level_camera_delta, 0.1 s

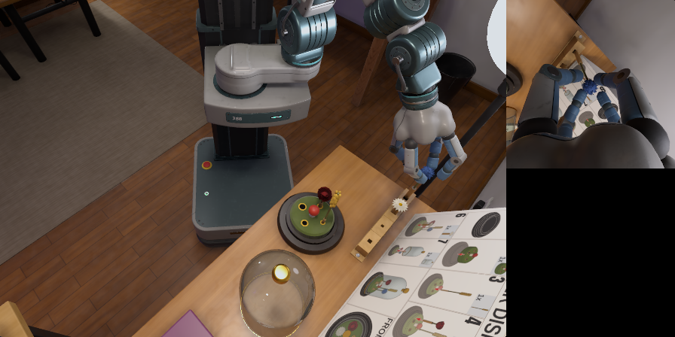R 373 561 379, 36 86 -36, 61 -51 -60, 42, tips 0 -31 157, 21 0 158, 0 30 158, -23 0 159. Base. Camera 714, 1 83 56, 100 -1 0

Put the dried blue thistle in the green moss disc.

R488475501500500500501i495500498m500500500r504500498 B500500500
